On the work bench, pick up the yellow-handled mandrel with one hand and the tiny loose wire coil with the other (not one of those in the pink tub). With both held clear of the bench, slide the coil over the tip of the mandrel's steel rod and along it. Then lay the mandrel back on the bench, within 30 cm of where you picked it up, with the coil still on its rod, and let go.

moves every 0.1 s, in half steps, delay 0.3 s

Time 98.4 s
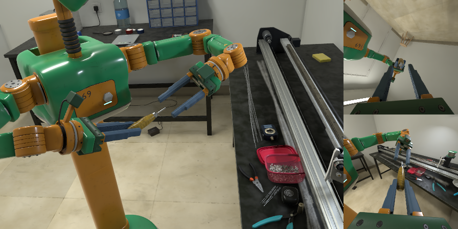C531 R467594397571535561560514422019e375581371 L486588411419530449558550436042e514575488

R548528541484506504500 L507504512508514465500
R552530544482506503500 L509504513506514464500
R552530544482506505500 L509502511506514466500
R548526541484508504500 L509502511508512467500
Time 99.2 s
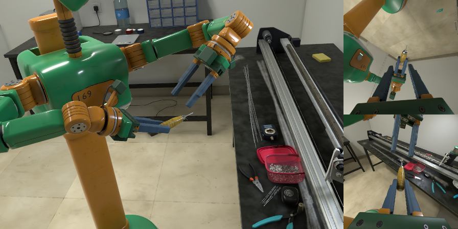C531 R485604411571550549555503416019e392574370 L494589418434567467565529429042e513565481

L511502512508514467500e489472486
L512500510508512467500
L507506506506512466500
L494520500506514466500
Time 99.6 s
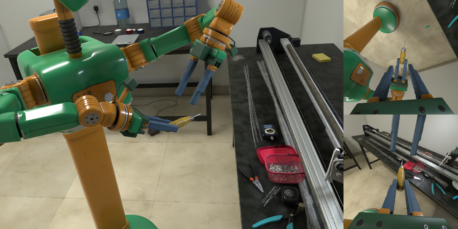C531 R489606414571553546554500416019e397570371 L497590420451584477563516424042e511560478

L480536490507512471500
L470552481504508478500
L470558481502506486500
L478552489
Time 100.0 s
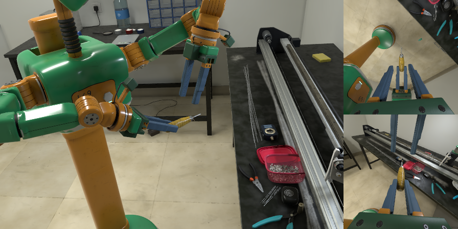C531 R489606414571553546554500416019e397570371 L499592421472595485558504418042e509555476

L487538496
L492526500
L496514501
hold
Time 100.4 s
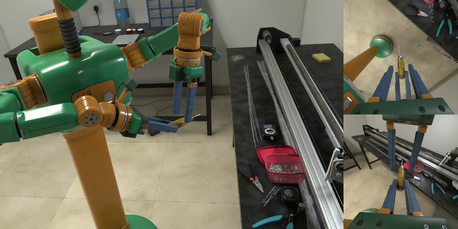C531 R488606414572553546554500416019e397570371 L494603417484598489554500416042e510557473

hold
hold
L498500501500500500460
L498500501500500500460
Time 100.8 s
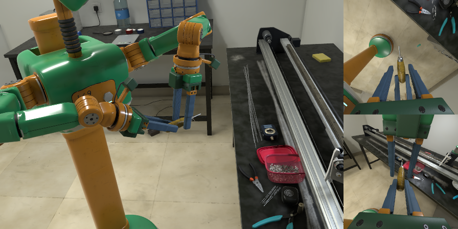C531 R489606414572553546554500416019e397570371 L493607417483598489554500416042e510558474

L498500499500500500467
hold
hold
hold
